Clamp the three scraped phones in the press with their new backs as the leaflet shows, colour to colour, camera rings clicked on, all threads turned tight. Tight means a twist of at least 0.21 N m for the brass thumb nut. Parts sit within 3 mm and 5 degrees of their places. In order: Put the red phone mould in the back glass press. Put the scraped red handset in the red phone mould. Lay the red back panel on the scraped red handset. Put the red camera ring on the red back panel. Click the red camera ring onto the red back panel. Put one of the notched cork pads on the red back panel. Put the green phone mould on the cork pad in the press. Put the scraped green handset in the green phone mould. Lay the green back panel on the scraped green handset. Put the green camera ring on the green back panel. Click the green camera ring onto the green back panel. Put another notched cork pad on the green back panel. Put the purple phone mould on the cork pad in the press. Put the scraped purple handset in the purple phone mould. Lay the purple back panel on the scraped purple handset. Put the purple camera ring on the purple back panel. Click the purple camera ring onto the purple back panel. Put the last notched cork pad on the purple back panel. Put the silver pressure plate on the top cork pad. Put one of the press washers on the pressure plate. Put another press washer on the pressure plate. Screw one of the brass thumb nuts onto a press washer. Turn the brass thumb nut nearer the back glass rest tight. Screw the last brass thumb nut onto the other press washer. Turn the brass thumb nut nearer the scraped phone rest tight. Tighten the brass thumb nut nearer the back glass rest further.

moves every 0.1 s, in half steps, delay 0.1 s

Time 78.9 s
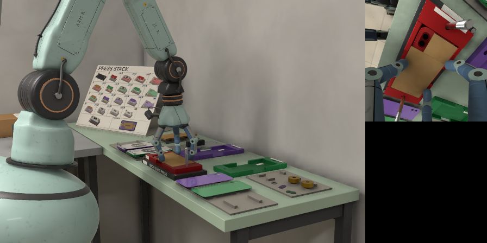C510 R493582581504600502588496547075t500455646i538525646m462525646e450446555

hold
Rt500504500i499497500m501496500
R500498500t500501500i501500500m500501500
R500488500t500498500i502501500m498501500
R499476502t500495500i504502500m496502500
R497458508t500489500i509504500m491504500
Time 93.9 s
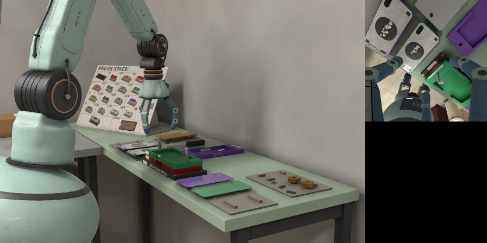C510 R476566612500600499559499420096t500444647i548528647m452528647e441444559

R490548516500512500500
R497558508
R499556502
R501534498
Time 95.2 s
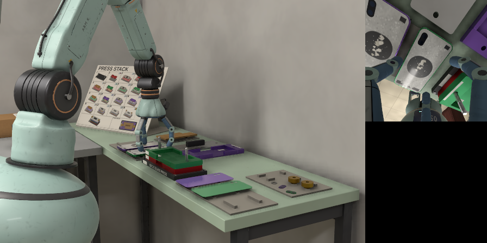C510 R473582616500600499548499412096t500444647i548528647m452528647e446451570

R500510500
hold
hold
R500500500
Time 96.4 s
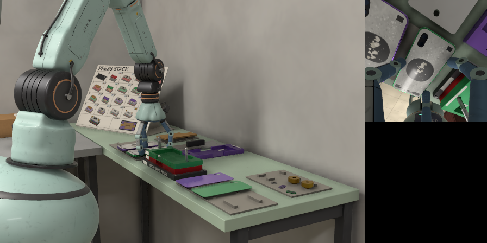C510 R473585616500600500547500412082t500453647i543525647m457526647e447452571

Rt500515498i492492499m508492499
Rt500516497i494492499
Ri496492499m505492499
Rm504492499
Rt500516497i497492499m503492499
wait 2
R500494500
R500484500
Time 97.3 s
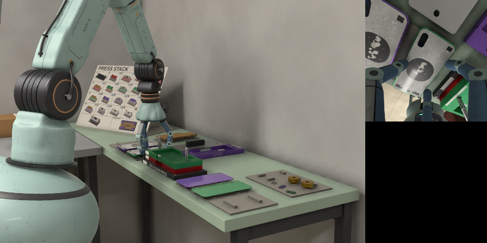C510 R472585616500600500547500412077t500455647i539526647m461526647e447452571

R500468500
R500460500
R500458500
R500462500
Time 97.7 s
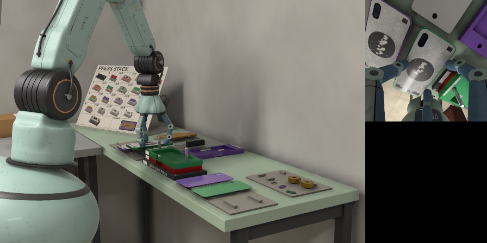C510 R473578616500600500547500412077t500456647i539526647m461526647e445449568

R500476500
hold
hold
hold
R500498500
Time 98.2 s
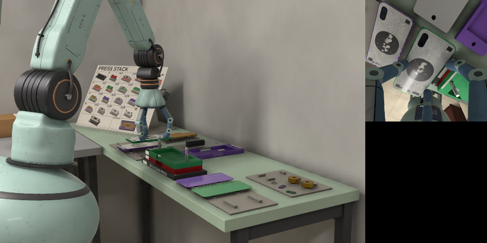C510 R473574616500600499547500412077t500456647i539526647m461526647e443447565

hold
R499498502
hold
R500498500
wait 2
R500474500
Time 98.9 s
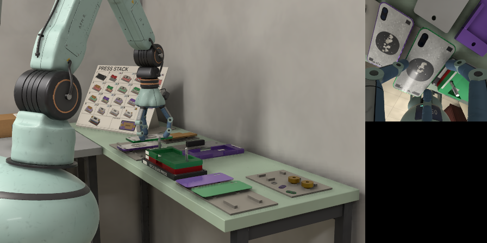C510 R472573616500600499547500412077t500456647i539526647m461526647e443447565

R501448498500498500500
R503446491501484498500
R508458484503468499500
R516472472503458499500
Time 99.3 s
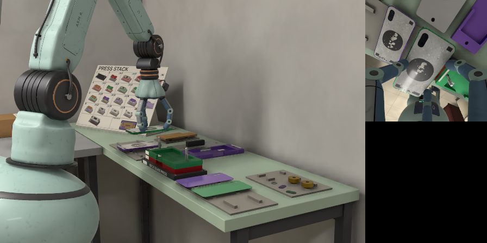C510 R473565616500600500552500414077t500456647i539526647m461526647e440444560

R524484464501452498500
R526494458501450496500
R523498459501448496500
R523500459501446496500
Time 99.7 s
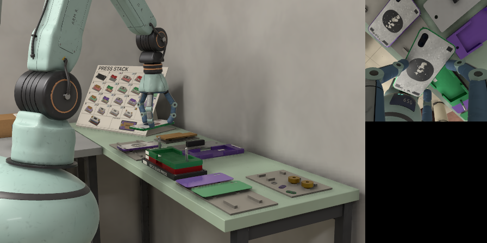C510 R477561608502600502578500437077t500456647i539526647m461526647e438442553

R522500461501446496500
R522500461502446494500
R522498461500446494500
R522498461500448494500
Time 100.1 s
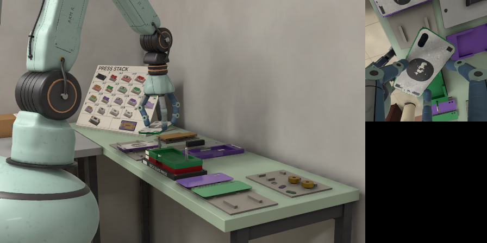C510 R482561600503600505596498473077t500456647i539526647m461526647e437440549

R525500460499446496500
R526500458499446496500
R526500458500448494500
R524504457500450494500
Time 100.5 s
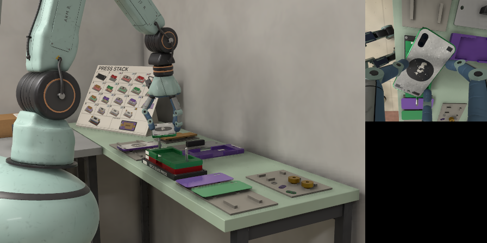C510 R488561591504600507599495513077t500456647i539526647m461526647e436439546

R523510459498454493500
R520524469498468495500
R511538481499484497500
R505546491500494500500
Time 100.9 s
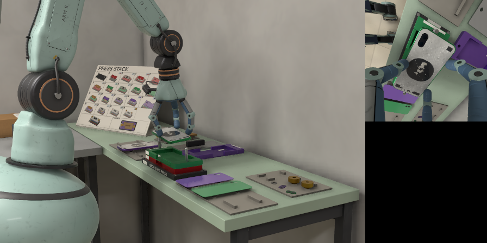C510 R492564583506599508589491544077t500456647i539526647m461526647e437439546

R501546496
R500530500
R499512502
hold
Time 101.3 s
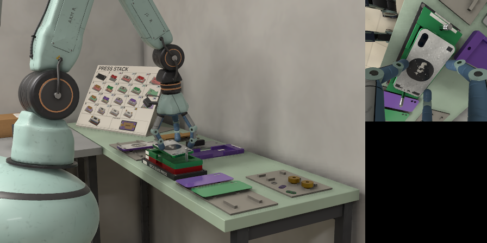C510 R493573582506599508588491546077t500456647i539526647m461526647e443442550

R500500500
hold
hold
R501502498498500499500
R501504498
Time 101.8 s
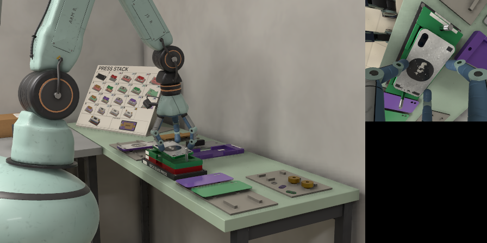C510 R493574582506599508588491546077t500456647i539526647m461526647e444442550

R500508500498498499500
R500510500
R501508498500500500500
R501504496
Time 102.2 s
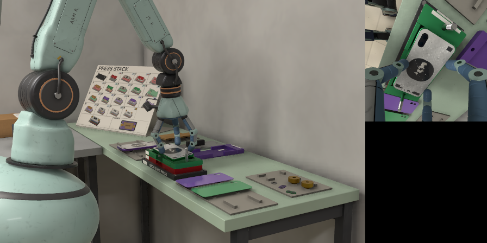C510 R493575582507600507588491547077t500456647i539526647m461526647e445443551

R501502498496500499500
R499504502493500495500
R497504503
R496504501
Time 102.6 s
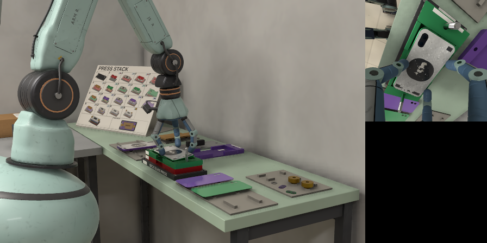C510 R493577581509600504588490547077t500456647i539526647m461526647e445443552

R498506499
R500508500
R500506500
hold
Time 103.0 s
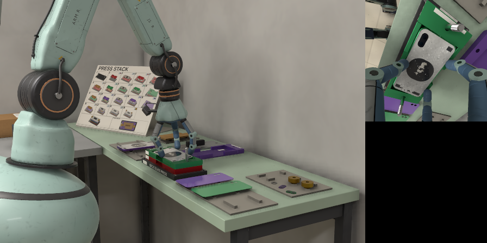C510 R493578581509600504588490547077t500456647i539526647m461526647e446444553

hold
Rt500506499i497495499m503495499
Rt500502500i499498500m501498500
R500490500t500499500i501501500m499501500
R500480500t500497500i503502500m497502500
R500468500t500490500i508504500m492504500
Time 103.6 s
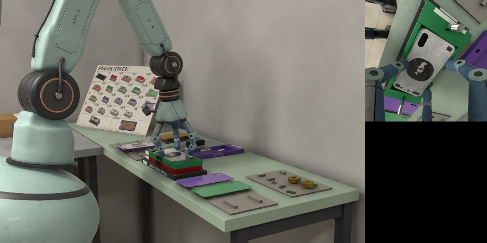C510 R493578581508600504588490547077t500455647i539526647m461526647e446443552

R500460500t500489500i508503500m492502500
R500458500i506501500
R500462500t500497499
R500478500i502499500
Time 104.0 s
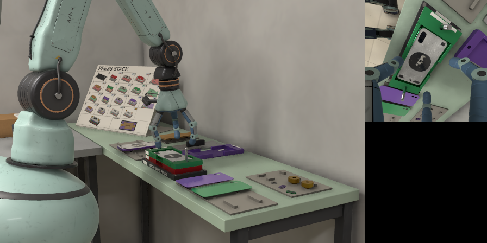C510 R493570581509600505588490547095t500445647i547529647m453529647e440441548

hold
hold
Rm499499500
hold
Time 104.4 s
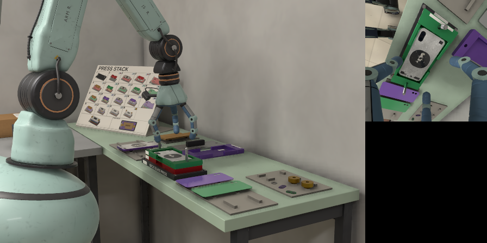C510 R493567581509600504588490547096t500444646i548528647m452529647e438440547

hold
R506494489500506500500
R514490473499516502500
R526492452501530503500
R535498432503542503500
